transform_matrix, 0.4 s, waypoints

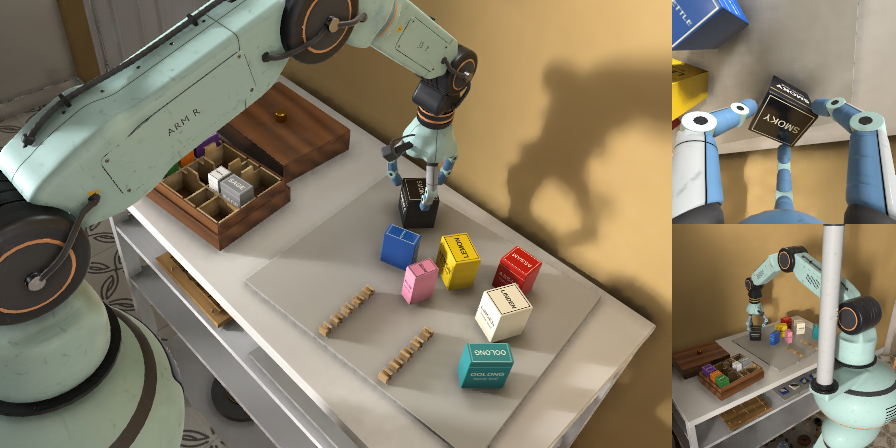R 648 0 81, 1 0 -100, 63 78 1, 71, tips 0 -43 147, 38 22 146, -38 22 146. Base. Camera -69 -485 824, 51 49 -71, 73 -68 5
matrix: -0.780 0.626 0.010 0.648 0.626 0.780 0.003 0.000 -0.006 0.008 -1.000 0.081; gripper: 0.071; thumb: 0.000 -0.043 0.147; index: 0.038 0.022 0.146; middle: -0.038 0.022 0.146
base: 0.000 0.000 0.000

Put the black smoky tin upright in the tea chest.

matrix: -0.781 0.624 0.008 0.648 0.624 0.781 0.004 0.001 -0.004 0.008 -1.000 0.081; gripper: 0.048; thumb: 0.000 -0.032 0.145; index: 0.027 0.016 0.144; middle: -0.027 0.016 0.145
